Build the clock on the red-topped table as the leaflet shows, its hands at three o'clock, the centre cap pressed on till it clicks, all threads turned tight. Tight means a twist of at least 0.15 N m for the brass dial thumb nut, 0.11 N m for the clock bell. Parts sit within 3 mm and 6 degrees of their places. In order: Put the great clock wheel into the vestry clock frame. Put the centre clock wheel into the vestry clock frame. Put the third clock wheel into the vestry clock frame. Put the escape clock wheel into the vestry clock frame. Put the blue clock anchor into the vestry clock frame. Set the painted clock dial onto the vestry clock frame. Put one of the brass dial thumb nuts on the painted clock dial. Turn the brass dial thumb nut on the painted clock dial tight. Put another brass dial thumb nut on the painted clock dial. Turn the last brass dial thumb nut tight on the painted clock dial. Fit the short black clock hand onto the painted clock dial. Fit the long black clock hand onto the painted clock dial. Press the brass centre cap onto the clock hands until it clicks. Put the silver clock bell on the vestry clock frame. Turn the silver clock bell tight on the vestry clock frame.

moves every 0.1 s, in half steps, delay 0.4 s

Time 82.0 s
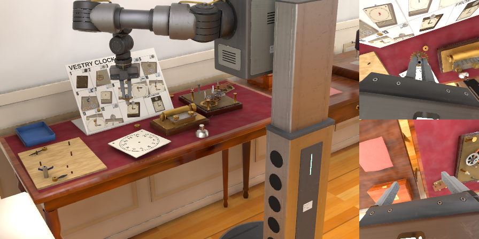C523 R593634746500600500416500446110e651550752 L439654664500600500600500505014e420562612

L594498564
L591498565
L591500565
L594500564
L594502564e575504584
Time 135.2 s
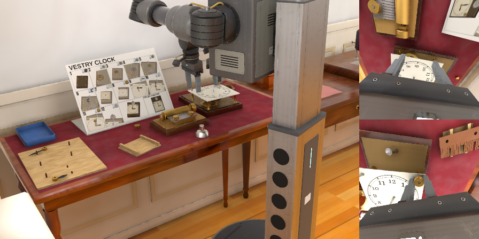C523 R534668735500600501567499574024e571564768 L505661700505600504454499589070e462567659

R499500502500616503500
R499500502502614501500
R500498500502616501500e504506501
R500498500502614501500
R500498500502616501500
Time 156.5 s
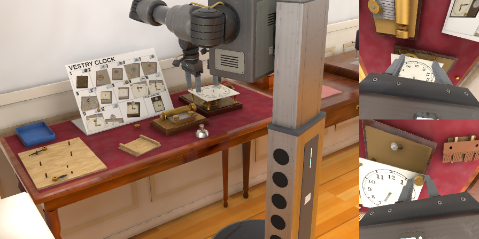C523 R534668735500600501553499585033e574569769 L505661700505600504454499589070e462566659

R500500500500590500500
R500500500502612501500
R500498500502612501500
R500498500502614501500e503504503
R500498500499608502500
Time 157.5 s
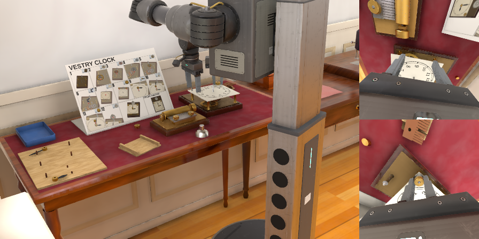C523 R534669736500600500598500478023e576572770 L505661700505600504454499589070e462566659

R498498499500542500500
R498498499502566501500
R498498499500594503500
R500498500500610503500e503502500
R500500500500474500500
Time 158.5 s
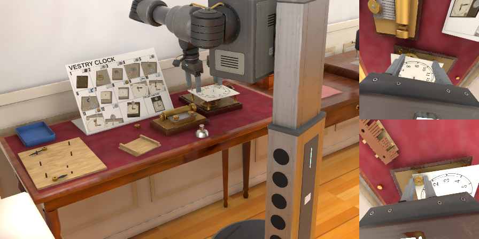C523 R534669735501600501567500426023e576573770 L505661700505600504454499589070e462566659

R500500500500522500500
R500500500500528500500
R500500500500530500500
R500500500500530500500
R500500500500528500500
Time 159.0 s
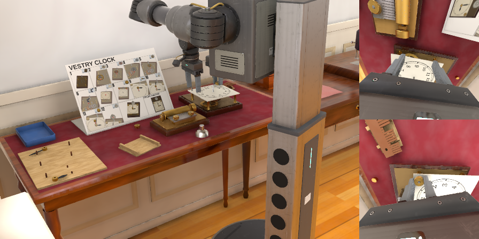C523 R535669735501600501565500424023e576573770 L505661700505600504454499589070e462566659

R500500500500520500500
hold
hold
hold
hold
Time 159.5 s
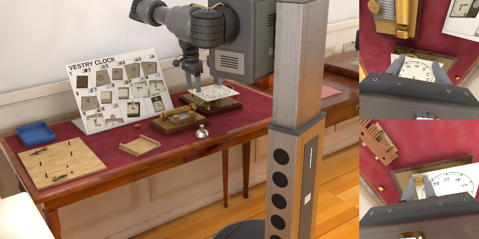C523 R535669735501600500547500412023e576574770 L505661700505600504454499589070e462566659

R500500500500502500512 L490500494500500500473
R500498500 L475500483500498500500
R500488500 L450500469499496502500
R500476500 L428500458499494502500
R500464500 L411500446499492502500e435486443
R500456503e501454498 L405500441499492502500
R502456510e506444500 L401498440497492503500
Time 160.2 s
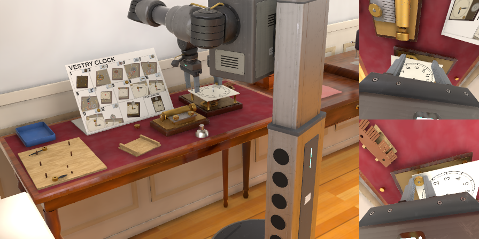C523 R535669736501600500546500411027e576574770 L503661698504600504453499588060e459566658

R505462518e511452499 L401502440496492502500
R508468528e527470505 L400502441496492502500
R511476536500500500500e534484506 L402510438497492500500
R511482545e537488506 L403514441499492502500
R513486549 L406522444497492503500
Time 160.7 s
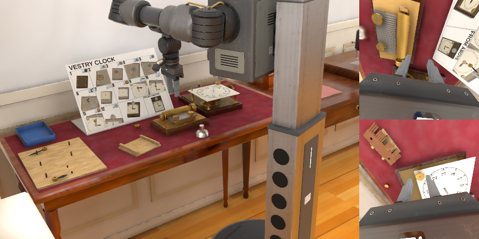C523 R535659737501600500546500411035e578562770 L479661684502600503447499585043e440563639

R511492542 L417534449497494503500
R509496532 L431546458499494502500
R505500518 L448558468
L465562480500498503500
L484552491
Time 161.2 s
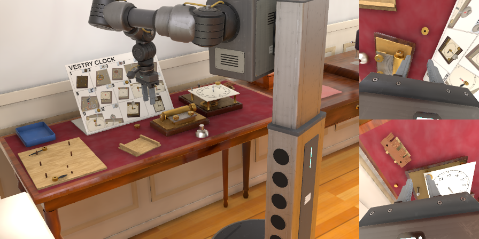C523 R538653747501600500546500411035e587559772 L454665669501600500441500581043e429565620

L495536496
L502518501500498500500
hold
hold
hold
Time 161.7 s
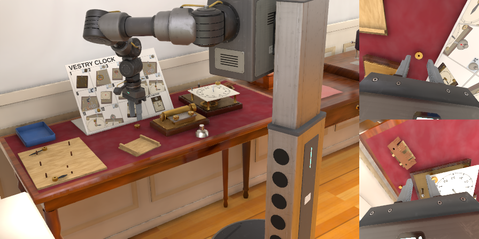C523 R538653750501600501546500411035e589559772 L444679663500600500439500580043e427574616

L500506500
R500500500 L503514500
L503526500
L503534500e505518507
L503530500
L502520501
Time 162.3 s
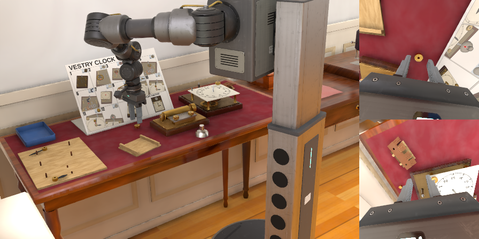C523 R538653750501600501546500411035e589559772 L444681663500600500439500579043e427576616

L500510500
L500504500
hold
L500500500500500500460
L500500500500500500460
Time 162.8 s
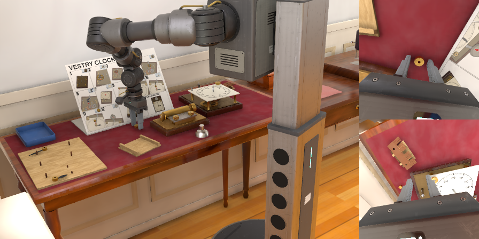C523 R538653751501600501546500411035e589559772 L444687663500600500439500579043e428580618

L500500500500500500460
L500498500500500500468
hold
hold
hold
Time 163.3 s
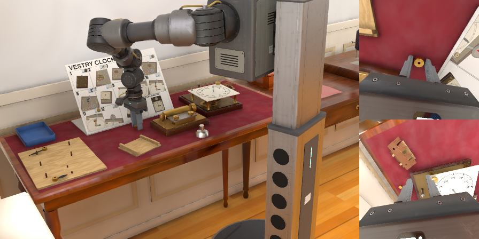C523 R538653750501600501546500411035e589559772 L444688663500600500439500579024e428580618

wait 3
L501488498
L503472500
L503446503
L506426505500496500500
L515412516500490500500
L527412527500484500500e507440517
L542426540498476499500e517452536
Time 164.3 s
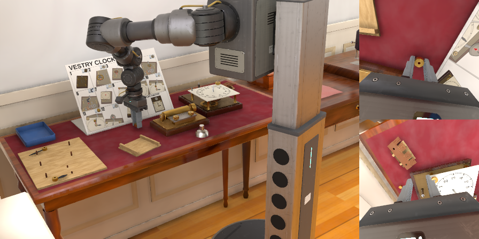C523 R538653751501600501546500411035e589559772 L445685663500600500439500579023e428578617

L551446548498470499500e524468548
L559468554500466500500
L563484558500464500500
L566494561500462500500
L566498561500462500500
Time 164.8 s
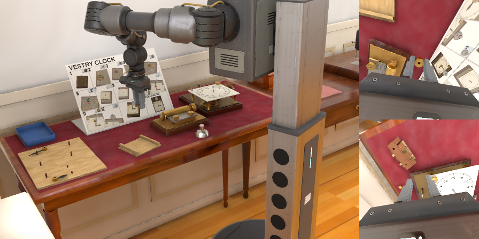C523 R538653750501600501546500411035e589560772 L451664669500600500428500570023e430564622

L565500560500462500500
L564500561500462500500e548512563
L565500562500462500500e557502566
L566500561500462500500e562490565
L565500560502462501500e561496558
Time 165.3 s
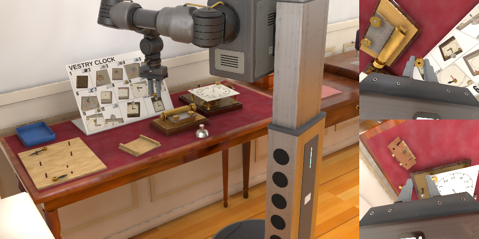C523 R538653750501600501546500411035e589560772 L468661684500600500409500543023e440566639

L565498560503462500500e563506553
L565500560501462498500e563514550
L564498561500462500500
L565500560500462500500
L562500557502464501500
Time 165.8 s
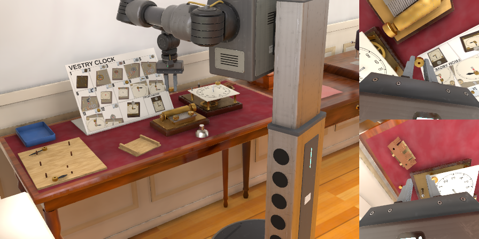C523 R538653751501600501546500411035e589560772 L484661700500600500400500509023e456567655

L550500546503472500500
L535500533500480500500
L518508516500488500500
L506516505
L500514500
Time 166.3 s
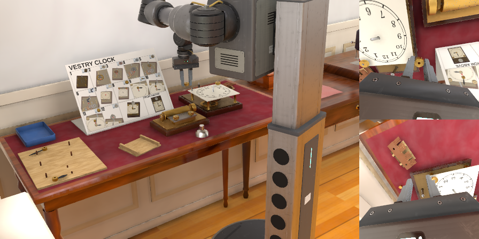C523 R539653751501600501546500411035e589559772 L501661715500600500403500476023e474571666

hold
hold
hold
L498500499
L497504500
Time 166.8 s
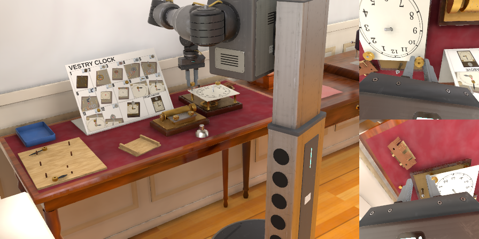C523 R538653751501600501546500411035e589559772 L504663719500600500405500469023e478573668

L497508500
L500510500
L500510500
L500510500
L501510498
L501510498
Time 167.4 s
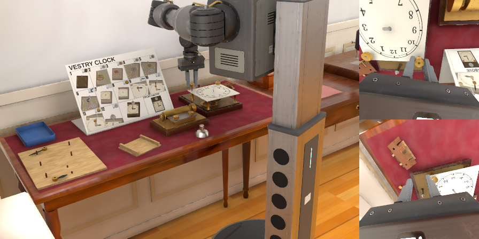C523 R538653751501600501546500411035e589559772 L504665719500600500405500469023e478574668

L501512498
L501510498
L501506498
hold
hold
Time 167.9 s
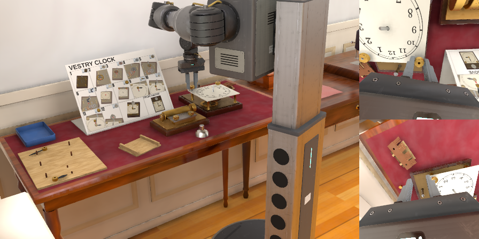C523 R538653751501600501546500411035e589559772 L504667719500600500405500469023e478576668

hold
L500500497500546500500e503482505
L500500497500592500500
L501498498500614500500
L503498497500616500500
L503498497500614500500e503490500
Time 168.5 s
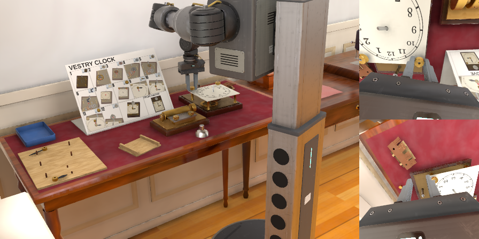C523 R538653751501600501546500411035e589559772 L504668719500600500405500469023e479577668

L500498497500614500500e498498499
L500498497500614500500e499498502
L500498497499616502500e504500501
L500498497500614500500e499500502
L501498498500616500500e500502500
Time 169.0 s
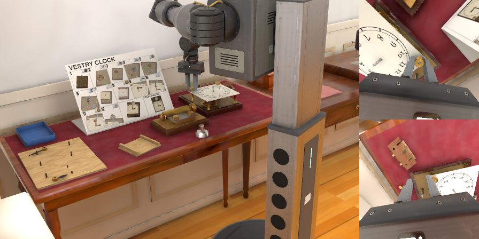C523 R538653751501600500546500411035e589559772 L504668719500600500424500565023e480571669

L501498498500614500500e502498501
L501498498500614500500e501500498
L501498498500614500500e500502500
L501496498500614500500e498500499
L501496498500616500500e500498500
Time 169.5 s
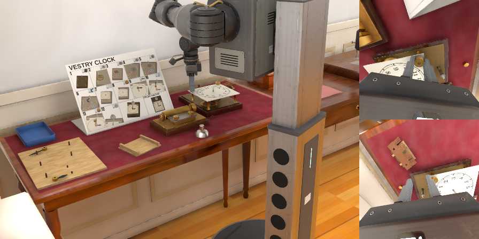C523 R538653751501600501546500411035e589559772 L504669719500600500516500599023e480571669

L501496498500614500500e500500500
L501496498500614500500e500500500
L501496498500614500500e502494501
L501496498500616500500e501496498
L501496498500616500500e498500499
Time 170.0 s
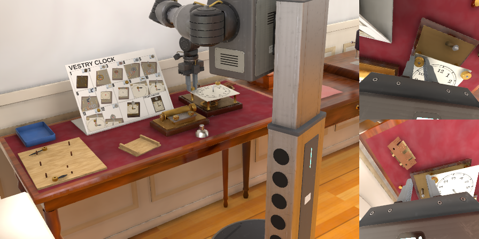C523 R538654751501600500546500411035e589560772 L504669719500600500588500547023e480571669

L501496498500614500500e498500499
L501496498500614500500e500496500
L501496498500614500500e500498500
L501496498500616500500e497502500
L501496498500616500500
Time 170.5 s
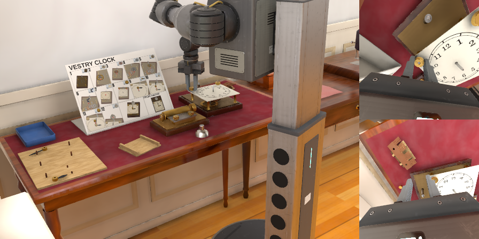C523 R538653751501600500546500411035e589559772 L503669719500600500586500450023e480571669

L503496497500600500510
L503496497500522500500
L503496497500438500500
L498498499500394500500
L497500500500382500500
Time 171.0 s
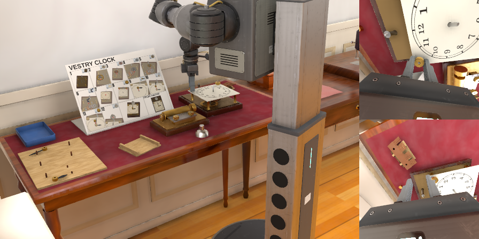C523 R538653751501600500546500411035e589559772 L503669719500600500493500400023e481569669

L497502500500382500500
L498500499500384500500
L501500498500384500500e497518497
L500500500500384500500e500502497
L501500498500384500500e502494501
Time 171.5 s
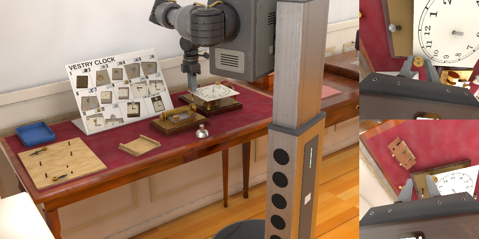C523 R538653750501600501546500411035e589559772 L504668719500600500552500415033e479575668

L500500500500382500500e502494501
L500500500500384500500
L500500500500384500500e500502500
L501500498500384500500e502496501
L500498500500384500500e500496500
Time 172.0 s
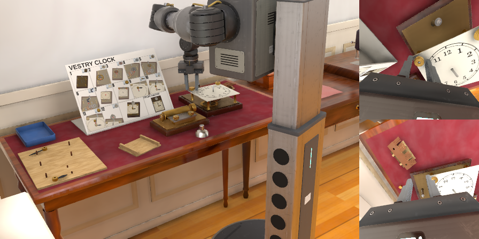C523 R538653750501600501546500411035e589559772 L504668719500600500600500492033e478577668

L501500498500384500500e500500500
L498500499500384500500e500500503
L500500500500384500500e502498501
L500498500500384500500e500502500
L500498500500384500500e502498501
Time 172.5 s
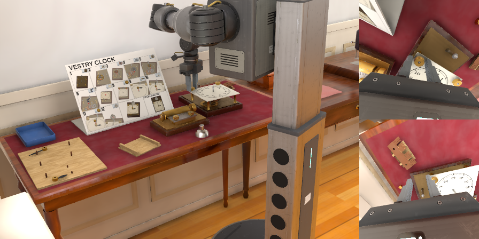C523 R538653750501600501546500411035e589559772 L504668719500600500549500587033e478577668

L500500500500382500500e503496503
L500500500500382500500e502504501
L501500498500384500500e500504500
L500500497500384500500e498498499
L498500499500384500500e500498500
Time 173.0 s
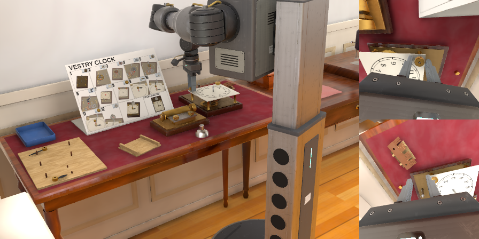C523 R538653751501600501546500411035e589559772 L504668719500600500450500587033e479577668

L500500500500382500500e501498498
L500500500500400500467
L500500500500476500500
L500500500500560500500
L500500500500606500500
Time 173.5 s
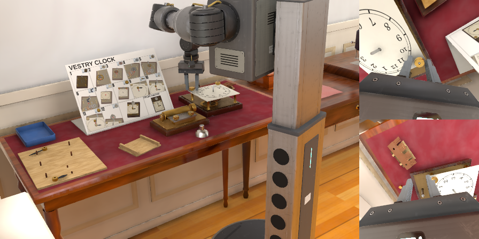C523 R538653751501600501546500411035e589559772 L504668719500600500400500501033e479577668

L501500498500616500500e506466505
L501498498500618500500
L501498498498618499500e506480502
L503498500500618500500e500498503
L503498500500616500500e500502503
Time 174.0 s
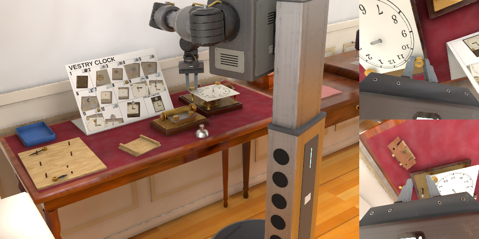C523 R538653750501600501546500411035e589559772 L503668719500600500402500520024e479574669

L503498500500618500500e502498501
L504498498500616500500e502494501
L503498497500616500500e497500500
L503498497500616500500e497502500
L503498497498616499500e500500503
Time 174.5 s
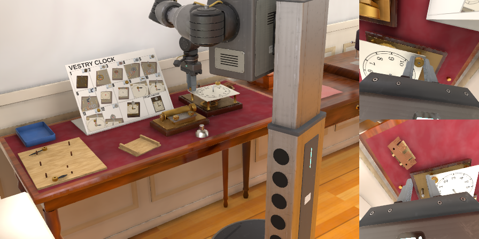C523 R538653751501600501546500411035e589559772 L503668719500600500459500591024e480571669

L503498497498618499500e500502503
L503498497500618500500e498500499
L503498497500616500500e499500502
L503498497499618502500e500502500
Re502500501 L501498496499616502500e504502501
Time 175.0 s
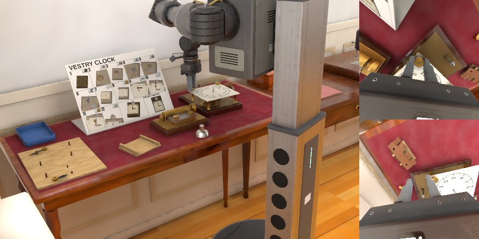C523 R538654751501600501546500411035e589560772 L503668719500600500566500575023e480571669

L501498496500616500500e499496502
L501498496500616500500e498496499
L501498496500616500500e497502500
L501498496499616502500e502502501
L501498496499616502500e503498503
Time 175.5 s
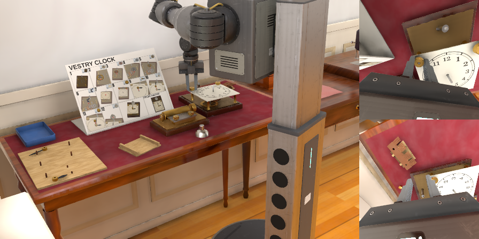C523 R539654751501600500546500411035e589560772 L504668719500600500600500491024e480571669

L500498497500616500500e499498502
L500498497500616500500
L500498497500610500500e503484503
L500498497500570500500
L500498497500528500500
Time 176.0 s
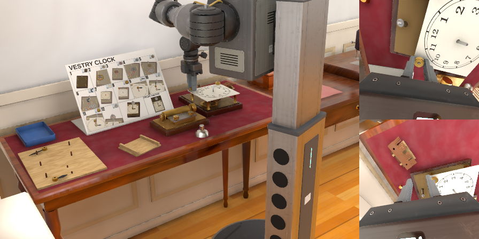C523 R538653751501600501546500411035e589559772 L504668719500600500533500406023e480571669

hold
hold
L500498497500452500510
L500498497500406500500
L500498497500384500500
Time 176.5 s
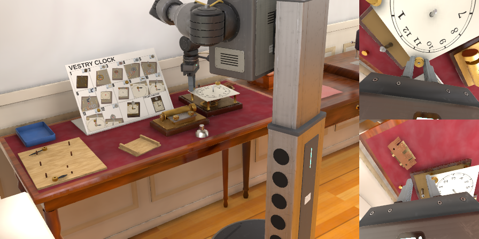C523 R538653751501600500546500411035e589559772 L504669719500600500471500404023e481568669

L498498499500380500500
L498498499500382500500
L500500500500384500500
L500502500500384500500e498514499
L500500500500384500500e502500501
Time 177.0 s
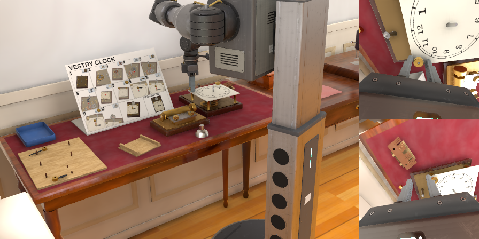C523 R538653751501600501546500411035e589559772 L504668719500600500522500403033e479572669

L500498500500384500500e502494501
L501498498500382500500e502496501
L500500500500384500500e502504501
L500500500500384500500e502500501
L500500500500384500500e502500501
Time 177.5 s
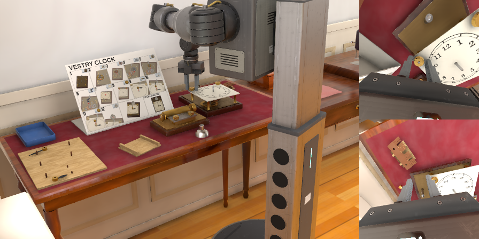C523 R538653751501600501546500411035e589559772 L503668719500600500595500470033e478577668

L501500498500384500500e500498500
L501500498500384500500e500500500
L498500499500384500500e498500499
L500500500500382500500e498502496
L500500500500382500500e500502500
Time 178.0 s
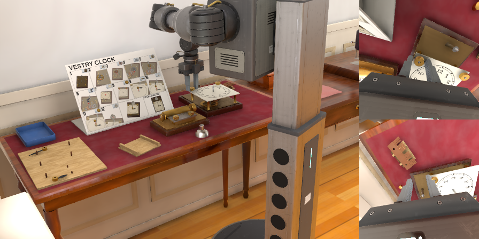C523 R538653751501600501546500411035e589559772 L504668719500600500566500575033e479577668

L500500500500384500500e502498501
L500498500500384500500e502494501
L501498498500384500500e500498500
L501500498500384500500e500502500
L498500499500382500500e498500499
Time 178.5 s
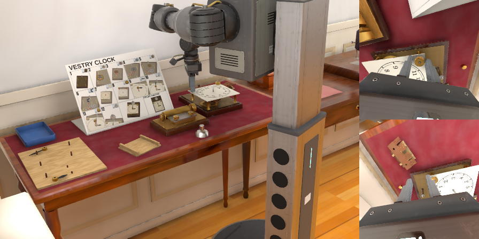C523 R538653750501600501546500411035e589559772 L504668719500600500468500595033e478577668

L498500499500382500500e498500499
L500500500500384500500e502502501
L500500500500400500467
L500500500500476500500
L500500500500560500500
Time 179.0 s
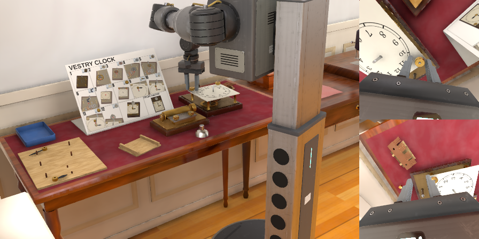C523 R538653751501600501546500411035e589559772 L504668719500600500402500521033e478577668

L500500500500606500500e508466507
L502500501500618500500
L502500501500616500500
L503500500500616500500e505484504
L503500500500618500500e502496501
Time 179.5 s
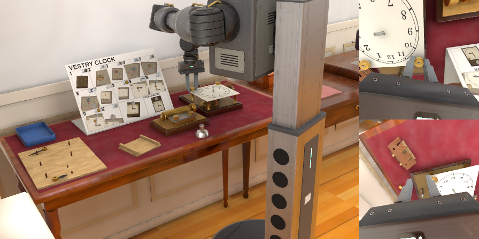C523 R538653750501600501546500411035e589559772 L503668719500600500400500500024e479575669

L503498500500618500500e499502502
L503498500500616500500e500500503
L504498498500618500500e500500500
L504498498500618500500e500498503
L504498498500616500500e500500500
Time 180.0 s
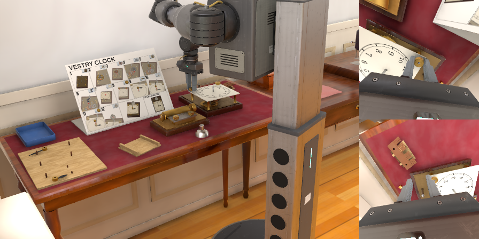C523 R538653751501600501546500411035e589559772 L503668719500600500441500581024e480571669

L505498497500616500500e500496503
L504498495500616500500e497502500
L504498495500618500500e497504500
L504498495497618500500e500504500
L502498494497618500500e503502503
